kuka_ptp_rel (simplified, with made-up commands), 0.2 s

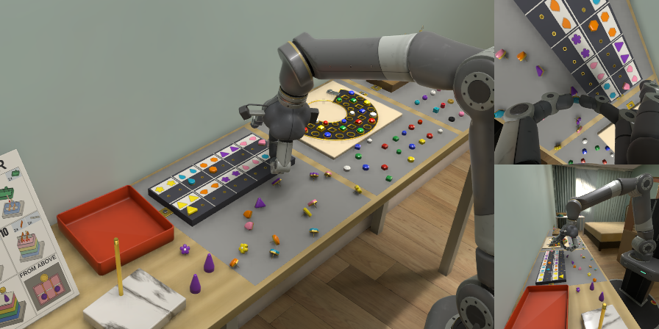R joints 38 14 13 99 -22 66 20, 563 -254 72, 17 -9 -98, 46 -87 16, 8, tips 0 -17 158, 30 114 166, 0 14 160, -30 113 166. Torso joints 505. Base. Camera 217 899 939, 27 -76 -59, -93 -37 5

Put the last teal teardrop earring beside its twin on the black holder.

PTP_REL {A1 -2.18, A2 5.14, A3 2.17, A4 -7.19, A5 -6.09, A6 6.63, A7 -15.24}
GRIP(0.0)
